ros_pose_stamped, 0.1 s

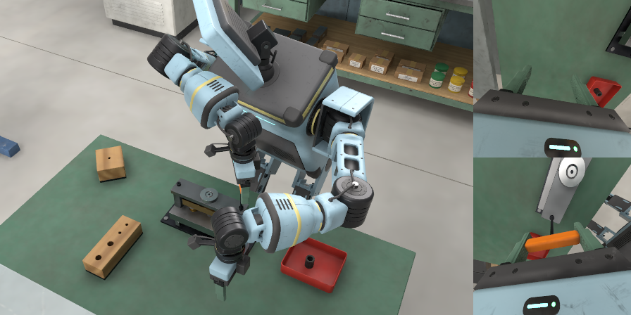R 383 123 235, -1 -1 -100, -70 -71 1, 83. L 615 257 184, 0 0 -100, -99 -17 0, 78. Base. Camera 1128 655 1212, -58 -43 -69, -60 80 0
right_pose: {position: {x: 0.3828, y: 0.1228, z: 0.2353}, orientation: {x: 0.925, y: -0.381, z: -0.002, w: 0.006}}
right_gripper: {position: 0.0831}
left_pose: {position: {x: 0.6148, y: 0.2567, z: 0.1841}, orientation: {x: 0.764, y: -0.645, z: 0.000, w: 0.002}}
left_gripper: {position: 0.0779}
base: {forward: 0.0000, left: 0.0000, turn_left: 0.000}

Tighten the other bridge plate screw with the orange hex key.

right_pose: {position: {x: 0.3834, y: 0.1220, z: 0.2383}, orientation: {x: 0.865, y: -0.502, z: 0.001, w: 0.008}}
right_gripper: {position: 0.0734}
left_pose: {position: {x: 0.6152, y: 0.2564, z: 0.1846}, orientation: {x: 0.764, y: -0.645, z: 0.000, w: 0.001}}
base: {forward: 0.0000, left: 0.0002, turn_left: 0.000}
